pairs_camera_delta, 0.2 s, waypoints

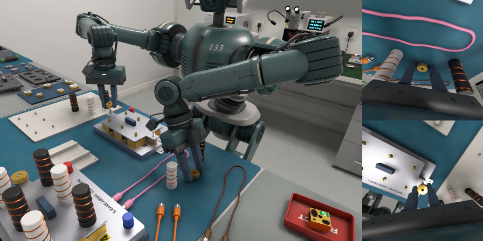R -231 -55 803, -3 87 49, -100 -3 0, 23. L 32 126 622, 27 94 23, 65 -35 68, 38. Base. Camera 430, 3 -87 -49

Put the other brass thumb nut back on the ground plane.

R: position x=+0 y=+0 z=+0 grip=-23 | L: position x=+1 y=+1 z=+0 rotation rx=+5.9 ry=-3.0 rz=+5.7
